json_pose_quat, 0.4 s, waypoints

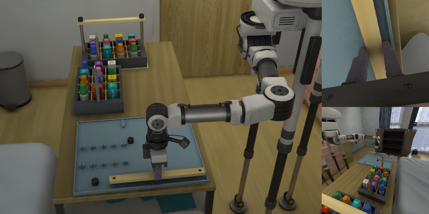R 645 369 37, 0 1 -100, -2 100 1, 24. Base. Camera 747 1297 959, -10 -81 -58, -99 12 0
{"arm": {"position": [0.645, 0.369, 0.037], "rotation": [0.001, -0.008, 1.000, 0.004], "gripper": 0.024}, "base": [0.000, 0.000, 0.000]}

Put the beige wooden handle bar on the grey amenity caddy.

{"arm": {"position": [0.682, 0.280, 0.149], "rotation": [0.001, 0.119, 0.993, 0.002], "gripper": 0.020}}
